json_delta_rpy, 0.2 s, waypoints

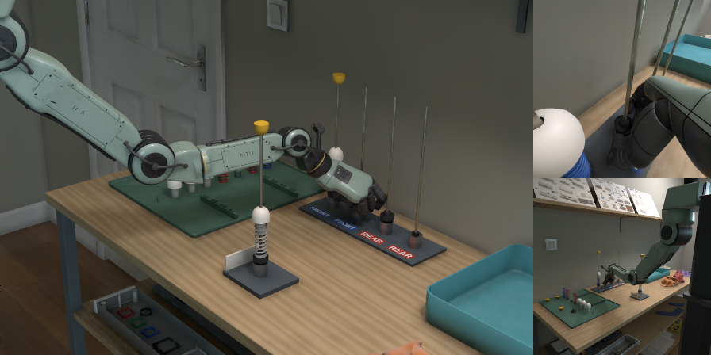R 877 -129 44, 43 26 -86, 50 -86 0, 26, tips 22 24 129, 22 87 130, 8 52 89, -13 49 79. Base. Camera -289 -1628 947, 47 79 -40, 86 -51 1

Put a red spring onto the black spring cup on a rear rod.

{"arm": {"position": {"x": -9.8, "y": -2.2, "z": 0.4}, "grip": 0.21, "thumb": {"thumb_x": 1.0, "thumb_y": 2.5, "thumb_z": -0.5}, "index": {"index_x": 0.0, "index_y": -2.0, "index_z": -0.5}, "middle": {"middle_x": 0.0, "middle_y": 0.0, "middle_z": -0.3}, "ring": {"ring_x": 0.0, "ring_y": 0.0, "ring_z": -0.2}}}
